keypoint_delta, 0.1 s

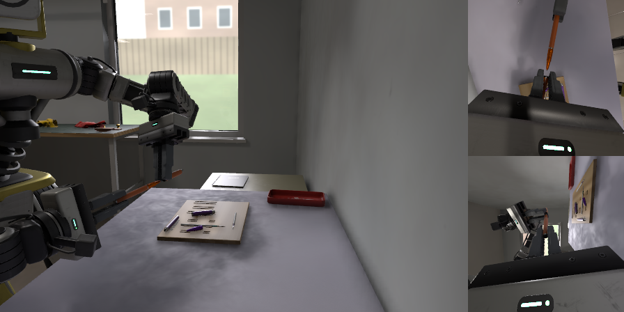R -210 194 603, 51 -10 86, 20 98 -1, 8. L -150 174 709, 5 90 -43, -80 29 52, 11. Base. Camera 334, 0 19 98, 100 0 0

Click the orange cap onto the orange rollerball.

R500500500502508500498492500 L497502498511495491494501503 B500500500
